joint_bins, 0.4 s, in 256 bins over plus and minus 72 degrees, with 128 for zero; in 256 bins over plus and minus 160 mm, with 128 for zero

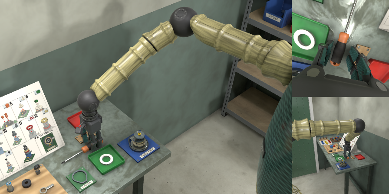R joints 90 36 57 82 95 58 -8, 823 -236 31, -1 0 -100, 81 -59 0, 50. Torso joints 805. Camera 410 780 1201, 14 -75 -64, -98 -22 4

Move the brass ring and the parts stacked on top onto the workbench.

137 136 128 144 126 132 134 148 132
